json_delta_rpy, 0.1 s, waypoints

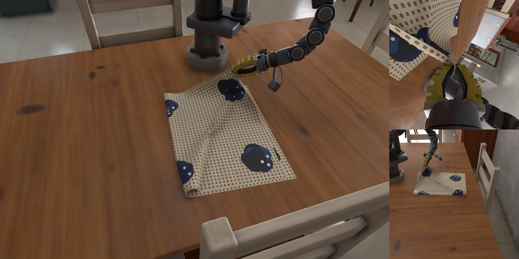R 168 198 118, 30 -84 -45, 33 -35 88, 2. Camera 816 422 576, -59 -34 -74, -51 86 0

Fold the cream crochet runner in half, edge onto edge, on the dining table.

{"arm": {"position": {"x": -4.0, "y": 4.6, "z": 2.0}, "rotation": {"roll": -0.2, "pitch": 0.0, "yaw": 0.1}, "grip": 0.06}}
